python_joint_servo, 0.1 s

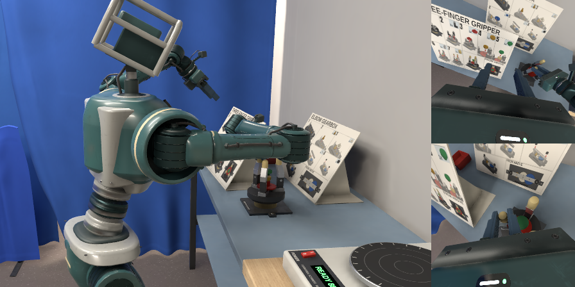R joints 89 16 -91 106 -140 71 75, 518 70 175, 70 31 -64, 41 -91 0, 19. L joints 117 74 -78 124 -92 83 43, 441 280 366, 70 -13 -70, -17 -99 1, 50. Torso joints 398. Base. Camera -377 -1155 580, 49 84 -23, 87 -50 3
right.servo_j([1.547, 0.279, -1.596, 1.852, -2.439, 1.238, 1.309])
right.gripper.move(0.019)
left.servo_j([2.043, 1.297, -1.368, 2.172, -1.612, 1.441, 0.754])
left.gripper.move(0.050)
torso.move(0.398)
base.move(0.000, 0.000, 0.000)

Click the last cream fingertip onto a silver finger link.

right.servo_j([1.547, 0.276, -1.597, 1.848, -2.428, 1.239, 1.305])
right.gripper.move(0.034)
left.servo_j([2.044, 1.297, -1.367, 2.173, -1.611, 1.442, 0.754])
